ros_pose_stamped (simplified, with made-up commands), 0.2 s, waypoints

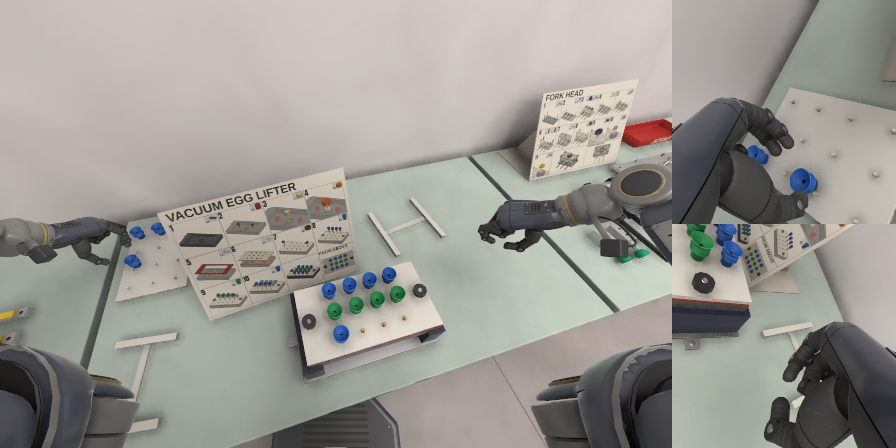R 421 -361 193, 1 0 -100, 42 91 1, 7, tips 17 30 107, 18 63 108, 7 43 74, -10 40 66, -21 39 59. L 449 562 121, 0 0 -100, -94 35 0, 43, tips 15 -18 124, 23 -75 125, 6 -76 125, -10 -40 66, -21 -39 60. Base. Head 0 52. Camera 107 1 673, 61 0 -79, 0 -100 0
right_pose: {position: {x: 0.4206, y: -0.3612, z: 0.1932}, orientation: {x: 0.216, y: 0.976, z: 0.002, w: 0.005}}
right_gripper: {position: 0.0075}
right_thumb: {thumb_x: 0.0172, thumb_y: 0.0305, thumb_z: 0.1067}
right_index: {index_x: 0.0177, index_y: 0.0627, index_z: 0.1082}
right_middle: {middle_x: 0.0066, middle_y: 0.0432, middle_z: 0.0738}
right_ring: {ring_x: -0.0096, ring_y: 0.0404, ring_z: 0.0658}
right_little: {little_x: -0.0215, little_y: 0.0391, little_z: 0.0592}
left_pose: {position: {x: 0.4489, y: 0.5620, z: 0.1207}, orientation: {x: 0.569, y: -0.822, z: 0.002, w: 0.001}}
left_gripper: {position: 0.0426}
left_thumb: {thumb_x: 0.0147, thumb_y: -0.0181, thumb_z: 0.1241}
left_index: {index_x: 0.0233, index_y: -0.0753, index_z: 0.1253}
left_middle: {middle_x: 0.0064, middle_y: -0.0759, middle_z: 0.1249}
left_ring: {ring_x: -0.0102, ring_y: -0.0401, ring_z: 0.0658}
left_little: {little_x: -0.0210, little_y: -0.0390, little_z: 0.0596}
base: {forward: 0.0000, left: 0.0000, turn_left: 0.000}
head: {pan: 0.000, tilt: 0.909}

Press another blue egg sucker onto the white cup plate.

right_pose: {position: {x: 0.4206, y: -0.3614, z: 0.1931}, orientation: {x: 0.216, y: 0.976, z: 0.002, w: 0.005}}
right_thumb: {thumb_x: 0.0173, thumb_y: 0.0304, thumb_z: 0.1067}
right_index: {index_x: 0.0177, index_y: 0.0629, index_z: 0.1079}
right_middle: {middle_x: 0.0066, middle_y: 0.0434, middle_z: 0.0733}
right_ring: {ring_x: -0.0097, ring_y: 0.0404, ring_z: 0.0656}
right_little: {little_x: -0.0214, little_y: 0.0393, little_z: 0.0594}
left_pose: {position: {x: 0.4691, y: 0.5776, z: 0.0868}, orientation: {x: 0.575, y: -0.818, z: -0.001, w: -0.004}}
left_gripper: {position: 0.0431}
left_thumb: {thumb_x: 0.0148, thumb_y: -0.0176, thumb_z: 0.1241}
left_index: {index_x: 0.0233, index_y: -0.0754, index_z: 0.1253}
left_middle: {middle_x: 0.0064, middle_y: -0.0760, middle_z: 0.1248}
left_ring: {ring_x: -0.0103, ring_y: -0.0400, ring_z: 0.0658}
left_little: {little_x: -0.0208, little_y: -0.0394, little_z: 0.0589}
base: {forward: -0.0002, left: 0.0000, turn_left: 0.000}
head: {pan: -0.001, tilt: 0.907}
